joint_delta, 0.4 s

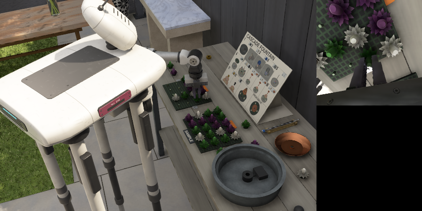R joints -64 94 87 127 85 90 73, 625 3 866, 1 0 -100, 69 -72 1, 12. Torso joints 575. Base. Camera -524 -981 1959, 53 60 -60, 69 -72 -10

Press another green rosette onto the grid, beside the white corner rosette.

R501501499497493503502526 T499 B500500500
